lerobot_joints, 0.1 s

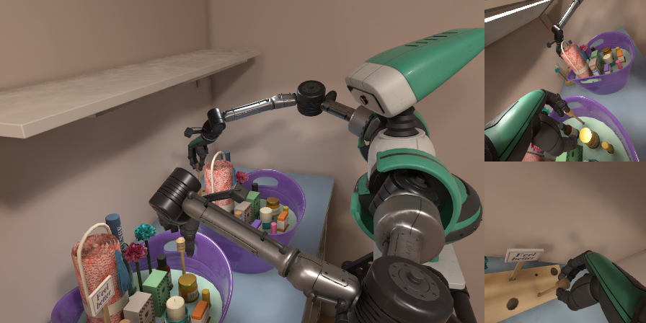R joints 116 28 -122 66 78 -63 74, 694 -235 174, 1 0 -100, 86 -51 1, 12, tips 16 34 124, 24 60 125, 6 61 125, -9 40 63, -21 40 56. L joints 119 90 -97 104 128 -71 -47, 442 339 270, 9 -16 -98, -50 85 -18, 43, tips 15 -18 124, 24 -76 125, 6 -76 125, -10 -40 66, -21 -39 60. Torso joints 251. Base. Camera 135 889 684, 30 -88 -37, -95 -32 -2
{"right_j1.pos": 116.3, "right_j2.pos": 28.1, "right_j3.pos": -121.6, "right_j4.pos": 66.4, "right_j5.pos": 78.4, "right_j6.pos": -62.8, "right_j7.pos": 74.4, "right_grip.pos": 12, "right_thumb_x.pos": 15.6, "right_thumb_y.pos": 33.6, "right_thumb_z.pos": 124.0, "right_index_x.pos": 24.1, "right_index_y.pos": 60.5, "right_index_z.pos": 125.2, "right_middle_x.pos": 5.7, "right_middle_y.pos": 60.7, "right_middle_z.pos": 125.2, "right_ring_x.pos": -9.5, "right_ring_y.pos": 40.0, "right_ring_z.pos": 62.9, "right_little_x.pos": -20.8, "right_little_y.pos": 39.6, "right_little_z.pos": 56.4, "left_j1.pos": 118.7, "left_j2.pos": 90.1, "left_j3.pos": -96.7, "left_j4.pos": 103.5, "left_j5.pos": 127.6, "left_j6.pos": -71.4, "left_j7.pos": -47.0, "left_grip.pos": 45, "left_thumb_x.pos": 14.8, "left_thumb_y.pos": -17.6, "left_thumb_z.pos": 124.4, "left_index_x.pos": 23.7, "left_index_y.pos": -75.8, "left_index_z.pos": 125.0, "left_middle_x.pos": 6.1, "left_middle_y.pos": -75.9, "left_middle_z.pos": 124.9, "left_ring_x.pos": -10.1, "left_ring_y.pos": -40.0, "left_ring_z.pos": 66.1, "left_little_x.pos": -21.5, "left_little_y.pos": -38.7, "left_little_z.pos": 59.8, "t1.pos": 251.1, "forward.pos": 0.0, "left.pos": 0.0, "turn_left.pos": 0.0}

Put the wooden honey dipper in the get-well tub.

{"right_j1.pos": 116.9, "right_j2.pos": 27.8, "right_j3.pos": -120.6, "right_j4.pos": 65.2, "right_j5.pos": 79.5, "right_j6.pos": -64.5, "right_j7.pos": 72.4, "right_grip.pos": 0, "right_thumb_x.pos": 16.5, "right_thumb_y.pos": 44.4, "right_thumb_z.pos": 121.0, "right_index_x.pos": 23.1, "right_index_y.pos": 55.2, "right_index_z.pos": 123.4, "right_middle_x.pos": 5.5, "right_middle_y.pos": 55.4, "right_middle_z.pos": 123.2, "right_ring_x.pos": -9.6, "right_ring_y.pos": 40.4, "right_ring_z.pos": 61.4, "right_little_x.pos": -20.8, "right_little_y.pos": 39.6, "right_little_z.pos": 54.5, "left_j1.pos": 118.6, "left_j2.pos": 90.0, "left_j3.pos": -96.8, "left_j4.pos": 103.4, "left_j5.pos": 127.6, "left_j6.pos": -71.4, "left_j7.pos": -47.0, "left_grip.pos": 45, "left_thumb_x.pos": 14.8, "left_thumb_y.pos": -17.5, "left_thumb_z.pos": 124.4, "left_index_x.pos": 23.7, "left_index_y.pos": -75.9, "left_index_z.pos": 125.0, "left_middle_x.pos": 6.0, "left_middle_y.pos": -75.2, "left_middle_z.pos": 124.8, "left_ring_x.pos": -10.1, "left_ring_y.pos": -40.0, "left_ring_z.pos": 65.6, "left_little_x.pos": -21.2, "left_little_y.pos": -38.7, "left_little_z.pos": 59.8, "t1.pos": 250.9, "forward.pos": 0.1, "left.pos": 0.1, "turn_left.pos": 0.0}
